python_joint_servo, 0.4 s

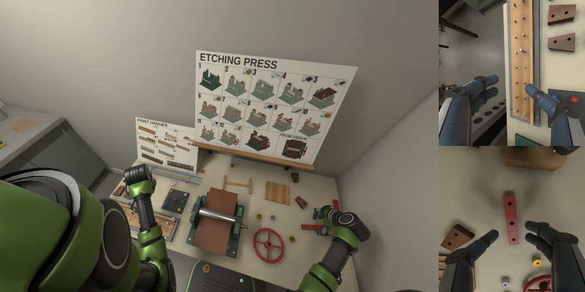R joints 32 -5 102 28 -70 132, 439 -390 916, -3 0 -100, -97 -23 3, 43, tips 0 -31 146, 12 30 147, -12 29 147. L joints 36 -11 124 0 -100 129, 279 448 1017, -47 28 -84, 85 -11 -51, 43, tips 0 31 145, 12 -30 146, -12 -30 146. Torso joints 774. Base. Camera 107 19 1776, 62 17 -77, 26 -97 0
right.servo_j([0.558, -0.090, 1.781, 0.489, -1.226, 2.299])
right.gripper.move(0.043)
right.move_thumb(0.000, -0.031, 0.146)
right.move_index(0.012, 0.030, 0.147)
right.move_middle(-0.012, 0.029, 0.147)
left.servo_j([0.624, -0.186, 2.163, 0.001, -1.738, 2.259])
left.gripper.move(0.043)
left.move_thumb(0.000, 0.031, 0.145)
left.move_index(0.012, -0.030, 0.146)
left.move_middle(-0.012, -0.030, 0.146)
torso.move(0.774)
base.move(0.000, 0.000, 0.000)

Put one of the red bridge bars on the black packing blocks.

right.servo_j([0.564, -0.086, 1.760, 0.486, -1.205, 2.290])
right.gripper.move(0.044)
right.move_thumb(0.000, -0.030, 0.145)
right.move_index(0.012, 0.029, 0.146)
right.move_middle(-0.012, 0.029, 0.146)
left.gripper.move(0.044)
left.move_thumb(0.000, 0.030, 0.145)
